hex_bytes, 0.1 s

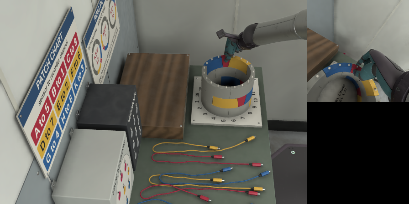R 213 980 1192, -26 96 6, 4 -5 100, 2, tips 16 35 124, 16 60 125, 7 45 63, -10 42 56, -22 42 51. Base. Camera 1064, -5 71 70, 100 7 0

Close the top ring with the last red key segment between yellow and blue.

8018007EA800800800FFF7F37958177EE863821800800800800800800800800800800800800
